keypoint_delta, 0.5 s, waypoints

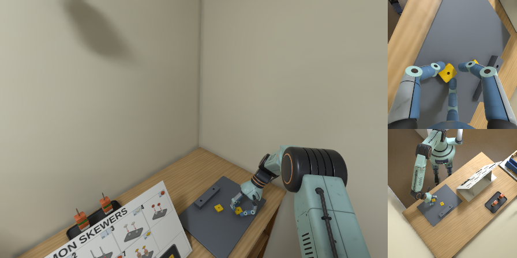R 197 693 541, -47 87 -16, -68 -25 69, 32, tips 0 -25 146, 18 11 145, -22 14 146. Base. Camera 738, 0 47 88, 100 0 0

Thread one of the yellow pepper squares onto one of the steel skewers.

R417457529490499520516508505t500503499i501501500m502496499
